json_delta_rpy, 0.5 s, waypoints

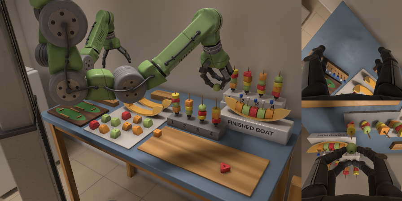R 579 -180 222, 34 19 -92, -49 87 0, 21, tips 19 -18 146, 18 18 146, -18 6 142, -18 -7 142. L 362 479 175, 15 14 -98, 94 -31 10, 126, tips 18 74 147, 18 -74 147, -18 -74 147, -18 74 147. Base. Camera 37 -910 583, 31 85 -43, 92 -38 -8

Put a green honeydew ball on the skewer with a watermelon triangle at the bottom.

{"right": {"position": {"x": 2.2, "y": 1.5, "z": -29.4}, "grip": 0.05, "thumb": {"thumb_x": 0.0, "thumb_y": 11.0, "thumb_z": -3.9}, "index": {"index_x": 0.0, "index_y": -15.9, "index_z": -6.1}, "middle": {"middle_x": 0.0, "middle_y": -3.1, "middle_z": -1.5}, "ring": {"ring_x": 0.0, "ring_y": 2.2, "ring_z": -1.5}}, "left": {"position": {"x": 0.1, "y": 0.0, "z": -0.1}}, "base": {"forward": 0.1, "left": 0.0, "turn_left": 0.0}}
